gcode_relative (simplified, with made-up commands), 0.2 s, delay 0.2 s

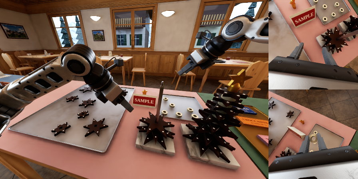R 600 -126 1009, 48 43 -77, 67 -74 0, 26. L 406 116 921, 40 -38 -84, -69 -73 0, 65. Base. Camera 129 19 1131, 87 19 -45, 21 -98 0

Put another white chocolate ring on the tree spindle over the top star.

T1 G91 G1 X-19.0 Y9.6 Z22.6 A0.0 B-0.1 C-0.6 S0.4
T2 G91 G1 X22.3 Y40.2 Z1.5 A0.3 B0.2 C8.2 S64.9
